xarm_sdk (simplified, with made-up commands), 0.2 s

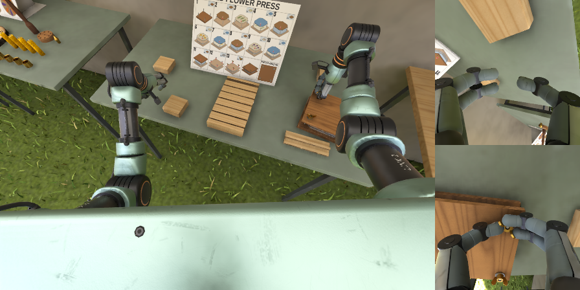R 616 -437 60, 0 0 -100, 94 -35 0, 4, tips 0 -13 129, 12 1 128, -12 14 131. L 633 233 86, 58 -1 -82, -47 82 -34, 24, tips 0 22 129, 12 -20 131, -12 -20 130. Base. Camera 114 -1 613, 45 -2 -89, -3 -100 0
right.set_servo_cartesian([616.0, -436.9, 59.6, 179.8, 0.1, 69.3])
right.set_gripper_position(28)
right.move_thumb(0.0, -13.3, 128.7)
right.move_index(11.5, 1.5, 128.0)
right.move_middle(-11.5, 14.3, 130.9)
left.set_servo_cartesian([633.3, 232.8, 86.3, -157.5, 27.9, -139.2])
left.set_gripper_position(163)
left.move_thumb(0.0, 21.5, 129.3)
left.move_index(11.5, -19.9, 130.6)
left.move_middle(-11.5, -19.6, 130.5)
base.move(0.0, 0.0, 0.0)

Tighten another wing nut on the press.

right.set_servo_cartesian([615.1, -437.8, 53.6, 179.9, 0.0, 68.1])
right.set_gripper_position(0)
right.move_thumb(0.0, -9.3, 126.7)
right.move_index(11.5, 2.5, 129.0)
right.move_middle(-11.5, 8.3, 128.9)
left.set_servo_cartesian([634.1, 232.1, 85.9, -157.6, 27.9, -139.2])
left.set_gripper_position(166)
left.move_index(11.5, -20.0, 130.6)
left.move_middle(-11.5, -19.9, 130.6)
